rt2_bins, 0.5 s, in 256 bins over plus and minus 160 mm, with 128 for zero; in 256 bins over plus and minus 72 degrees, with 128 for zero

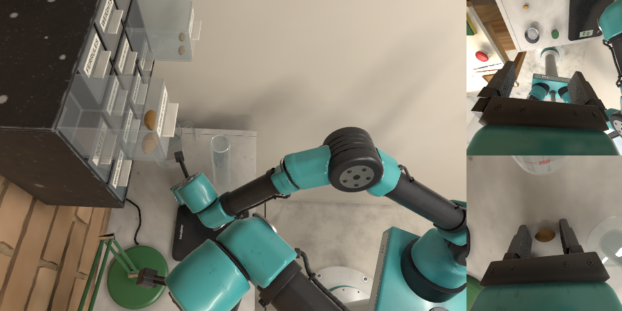R 813 -64 23, 42 -27 -86, -55 -84 0, 51. L 581 210 353, 0 0 -100, 0 -100 0, 94. Camera 536 239 975, 17 -43 -89, -92 -38 1

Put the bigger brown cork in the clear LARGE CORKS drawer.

0 128 128 128 128 128 128 185 128 128 128 128 128 128 0
